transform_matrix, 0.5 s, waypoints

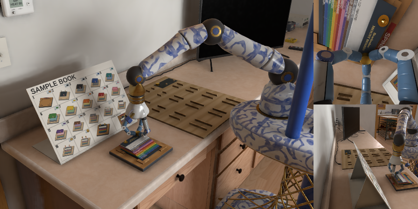R 443 440 807, 0 0 -100, 99 -13 0, 16, tips 0 -17 132, 16 6 131, -12 9 132. Base. Camera -312 1235 1492, 57 -69 -45, -77 -64 1
matrix: 0.131 0.991 -0.003 0.443 0.991 -0.131 -0.003 0.440 -0.003 -0.002 -1.000 0.807; gripper: 0.016; thumb: 0.000 -0.017 0.132; index: 0.016 0.006 0.131; middle: -0.012 0.009 0.132
base: 0.000 0.000 0.000

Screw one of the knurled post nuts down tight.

matrix: -0.065 0.998 -0.002 0.443 0.998 0.065 -0.003 0.440 -0.003 -0.002 -1.000 0.808; gripper: 0.022; thumb: 0.000 -0.020 0.132; index: 0.019 0.008 0.132; middle: -0.014 0.010 0.132
